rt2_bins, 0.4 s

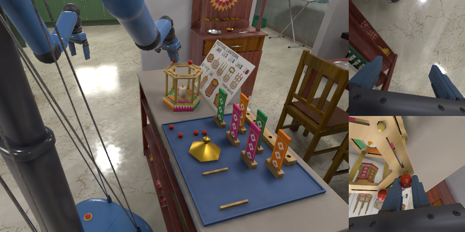R 734 -33 1037, 41 -4 -91, 8 100 0, 22. L 482 418 1044, 0 0 -100, 0 100 0, 94. Base. Camera -376 -631 1535, 72 38 -57, 48 -87 3

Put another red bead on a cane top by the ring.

0 127 128 120 128 128 128 154 128 128 128 128 128 128 0 128 128 128
